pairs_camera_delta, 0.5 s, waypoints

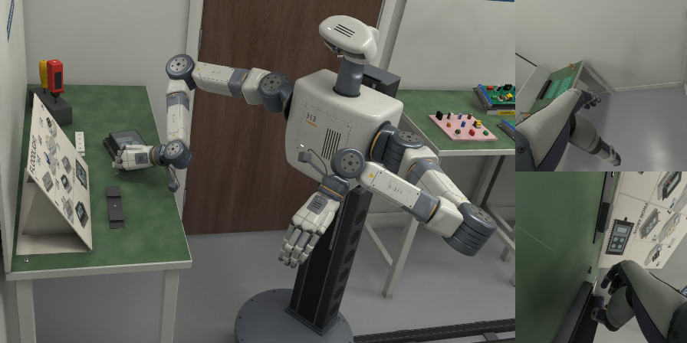R -427 -35 1996, -50 -9 86, -86 16 -49, 8, tips 17 30 106, 18 64 108, 6 44 73, -10 40 66, -22 40 59. L 96 173 1422, -14 84 53, 63 -34 70, 96, tips 15 12 123, 21 -106 124, 4 -106 125, -13 -107 122, -28 -104 102. Base. Camera 1130, 14 -84 -53

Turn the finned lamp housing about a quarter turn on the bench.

R: position x=+13 y=+3 z=-22 rotation rx=+0.0 ry=+0.1 rz=+0.0 grip=+1 thumb thumb_x=+0 thumb_y=-1 thumb_z=+0 index index_x=+0 index_y=+1 index_z=+0 middle middle_x=+0 middle_y=+0 middle_z=+1 ring ring_x=+0 ring_y=+0 ring_z=+0 little little_x=+0 little_y=-1 little_z=+1 | L: position x=+0 y=+0 z=+0 | base forward=+0 left=+0 turn_left=+0.0
